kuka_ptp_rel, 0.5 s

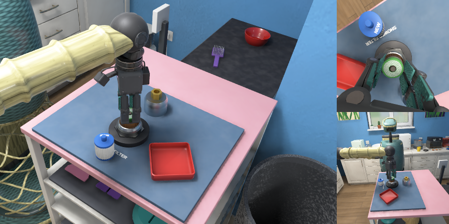R joints 111 33 88 109 110 93 -147, 639 -12 958, 0 0 -100, -69 72 0, 44. Torso joints 442. Camera 1024 -532 1531, -34 67 -66, 85 52 8

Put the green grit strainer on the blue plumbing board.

PTP_REL {A1 1.38, A2 -0.24, A3 0.80, A4 -1.14, A5 1.60, A6 1.37, A7 -0.49}
GRIP(34.6)
